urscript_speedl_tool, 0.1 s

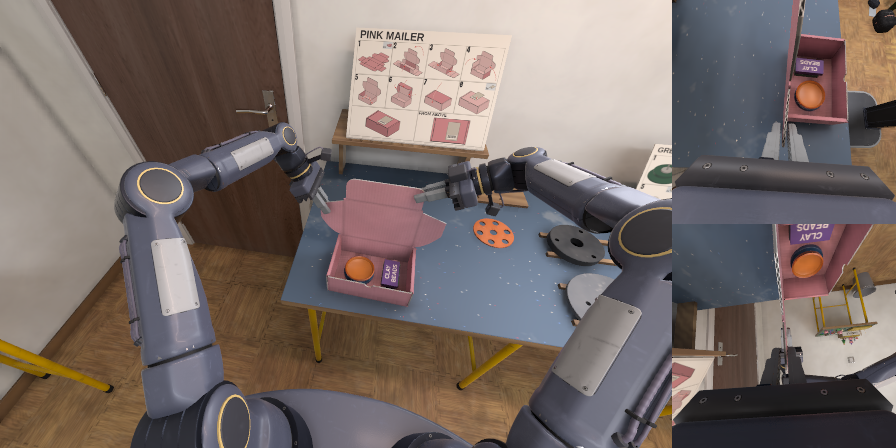R 204 474 517, -85 50 19, -23 -2 -97, 10. L -27 563 566, 49 86 -13, -23 -2 -97, 10. Base. Head 10 48. Camera 741, 0 75 67, 100 0 0

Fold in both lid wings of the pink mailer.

speedl(in_tool([0.000, 0.000, 0.000, 0.00, 0.00, 0.00]), a=5) # right
rq_move(239) # right
speedl(in_tool([0.002, 0.003, 0.002, -0.03, 0.00, -0.01]), a=5) # left
rq_move(238) # left
set_base([0.000, 0.000, 0.00])
set_head([0.00, 0.00])
